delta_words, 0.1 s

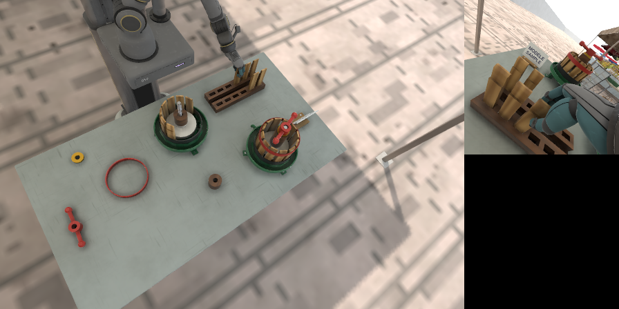R 146 907 776, 14 99 10, 56 0 -83, 13, tips 12 27 105, 20 52 106, 6 52 106. Base. Camera 1775, 12 92 38, 99 -13 0

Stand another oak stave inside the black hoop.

R right 4 down 3 away 2 tipaway 0 close 13t500505500i500494500m500494500 B500500500
